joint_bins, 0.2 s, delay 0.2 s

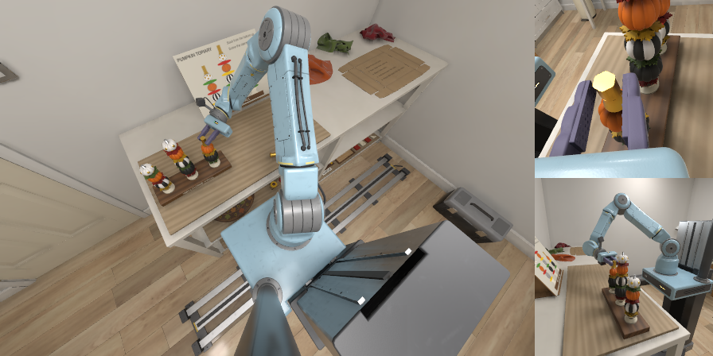R joints 32 49 31 108 19 90 9, 482 90 190, -33 92 -23, 94 34 1, 27. Torso joints 554. Camera -8 147 702, 37 -27 -89, -58 -81 0

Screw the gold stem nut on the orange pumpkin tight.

107 121 125 112 79 136 133 95 128
